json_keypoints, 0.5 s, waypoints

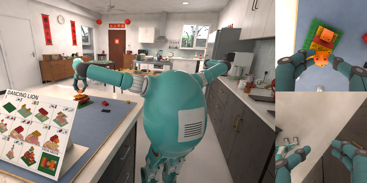R 362 -661 120, -1 -1 -100, -4 -100 1, 45, tips 0 -32 146, 12 30 146, -12 31 147. L 470 555 133, 0 0 -100, -47 -88 0, 25, tips 0 22 144, 12 -20 146, -12 -20 146. Base. Camera -742 542 502, 88 -36 -31, -36 -93 4
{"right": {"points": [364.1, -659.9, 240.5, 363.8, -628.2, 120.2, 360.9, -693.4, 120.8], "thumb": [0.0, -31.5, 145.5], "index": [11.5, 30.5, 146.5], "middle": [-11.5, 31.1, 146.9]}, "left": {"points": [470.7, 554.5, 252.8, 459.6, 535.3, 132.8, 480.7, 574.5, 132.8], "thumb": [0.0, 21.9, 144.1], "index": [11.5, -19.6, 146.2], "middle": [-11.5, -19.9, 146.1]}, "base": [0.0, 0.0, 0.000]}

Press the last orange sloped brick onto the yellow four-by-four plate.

{"right": {"points": [364.2, -659.9, 240.5, 363.9, -628.5, 120.2, 361.0, -693.3, 120.8], "thumb": [0.0, -31.5, 145.6], "index": [11.5, 30.1, 146.4], "middle": [-11.5, 31.4, 146.7]}, "left": {"points": [458.1, 575.4, 247.9, 445.7, 565.5, 128.0, 467.9, 585.8, 127.8], "thumb": [0.0, -5.2, 132.1], "index": [11.5, 3.3, 136.3], "middle": [-11.5, 2.2, 136.6]}, "base": [-0.1, 0.1, 0.000]}
